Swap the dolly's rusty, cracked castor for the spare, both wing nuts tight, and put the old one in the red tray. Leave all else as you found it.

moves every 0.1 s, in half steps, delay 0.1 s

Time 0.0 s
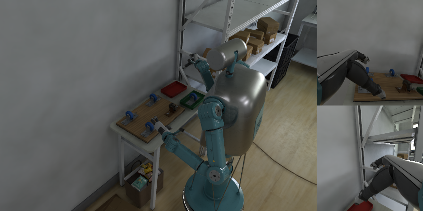C540 R551742668443560556545466582096t515488623i521606624m504606625e605785622 L505781546515547587584540464096t515512623i521394624m504394625e571775448

hold
B501503502
B503511507
B506523513
B509534519
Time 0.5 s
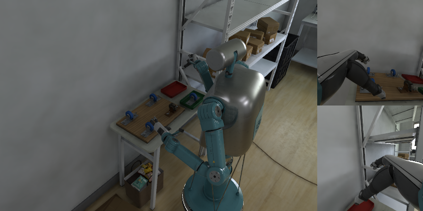C540 R547742666442560555544466583096t515488623i521606624m504606625e603785620 L503781543514547587585540465096t515512623i521394624m504394625e571775447

B511544525
B513551530
B515557533
B515561535
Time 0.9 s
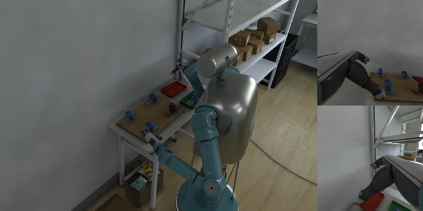C540 R519742642437560550536466587096t515488623i521606624m504606625e577785602 L486781516506547588588540473096t515512623i521394624m504394625e562775426

B515563537
B515563537
B515560535
B514556532
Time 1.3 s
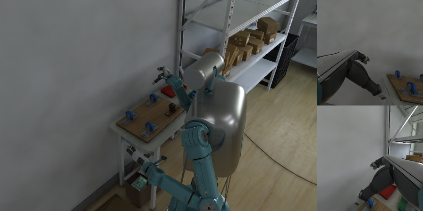C540 R488742611432560543526465590096t515488623i521606624m504606625e550785578 L469781482496547588590540483096t515512623i521394624m504394625e555775401

B513549529
B510541524
B508531518
B505520512
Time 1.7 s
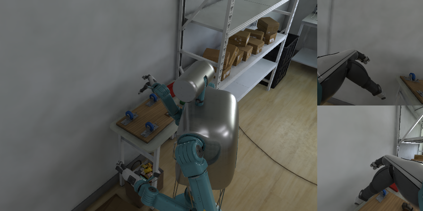C540 R469742588429560538520465592096t515488623i521606624m504606625e534785560 L460781458489546588591540490096t515512623i521394624m504394625e552775384

B503509506
hold
hold
hold
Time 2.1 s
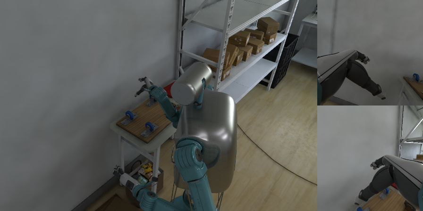C540 R467742586429560537519466592096t515488623i521606624m504606625e532785558 L459781456488547588591540491096t515512623i521394624m504394625e552775382

hold
hold
hold
hold
R498510501e500508500 L500508500e497502490
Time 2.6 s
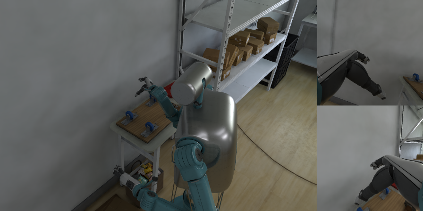C540 R467742586429560537518466592096t515488623i521606624m504606625e532785558 L459781455488547588591540491096t515512623i521394624m504394625e552775382

R496526500e496524500 L500526500e490508478
R492548502499500498500e494542501 L498542501e488518475
R489560501500500496500e496550500 L497550499e488526479
R490562503500500496500e497550499 L500546500e491528484
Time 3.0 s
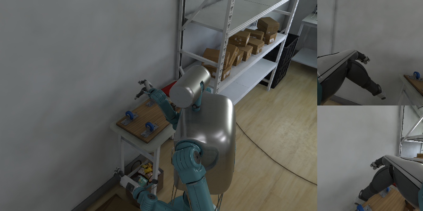C540 R466749586429561536518466592096t515488623i521606624m504606625e532790558 L459787455488547588591540491096t515512623i521394624m504394625e550777379

R492552502500500496500e491546500 L502536499e494526485
R496532500e491528500 L502520499e496514489
R497510499e496508500 L500506500
hold
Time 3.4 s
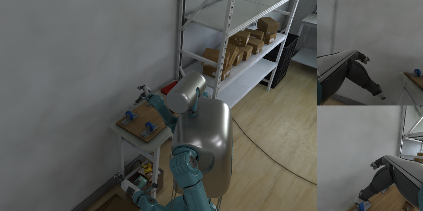C540 R464758586431562536517465592096t515488623i521606624m504606625e530799558 L459793455488547588591540491096t515512623i521394624m504394625e549781375

hold
hold
hold
hold
Ri499500500m500492500
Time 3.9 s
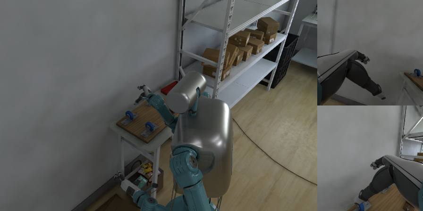C540 R464758586431562536517465592096t515488623i521606624m504606625e531799558 L459793455488547588591540491096t515512623i521394624m504394625e549781376

Ri497500500m500470494
Ri495500500m501447474
Ri495500500m502450454
Rm501471458
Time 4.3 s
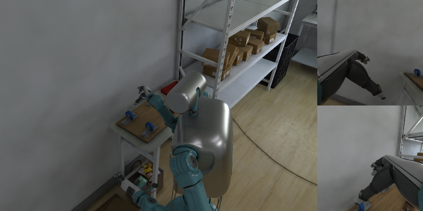C540 R464758586431562536517465592076t515488623i517605624m505552599e531799558 L459793455488547588591540491096t515512623i521394624m504394625e549781376

hold
Rm501499492
hold
Rm500500499
R496504505501496497500t500505502i500489502
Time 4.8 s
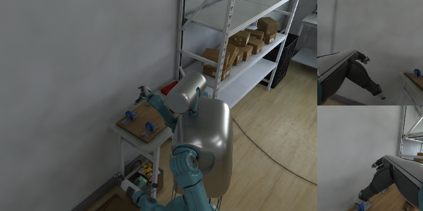C540 R464758586431562536517465592072t515488623i515605624m506544575e531799558 L459793455488547588591540491096t515512623i521394624m504394625e549781376

R487508514504490491500t500511502i500483502
R481516527511482482500t500511501i500485501
R477524541515474478500t500512500i500489500
R480532553518468471500t500510500i500489500
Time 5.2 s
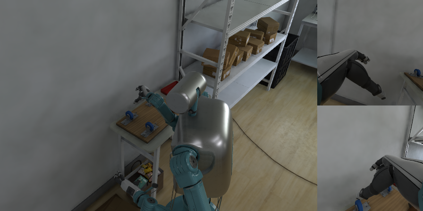C540 R461760590433567533506460591052t515499625i515588626m506544574e533798561 L459793455488547588591540491096t515512623i521394624m504394625e549781376

R487536562519464469500t500511500i500489500
R502540568521462468500t500511500i500489500e587474584
R519540570521460468500t500510500i500488500e606464585
R537540569521460468500t500509500i500489500e620452577
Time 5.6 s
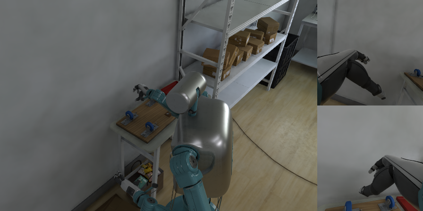C540 R460769603442576527473450582032t515512625i515575626m506544574e546795576 L459793455488547588591540491096t515512623i521394624m504394625e549781376

R553540564521460468500t500509500i500494500
R568540558522462467500t500510500i500496500
R577536550522462467500t500501499i500496499
R585534539520462466500t500504499i500493498m500500498
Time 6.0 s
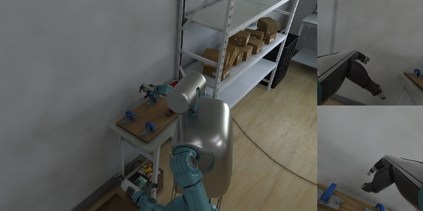C540 R472777616454585525440449562017t515523625i515566626m506544574e571784589 L459793455488547588591540491096t515512623i521394624m504394625e549781376

R592532528520462466500t500504500i499500500m501500500
R596530519520462466500t500503500i500499500
R596528512520462466500t500506499i501496499m500500499
R593526505521464468500t499500500i500501500m499500501
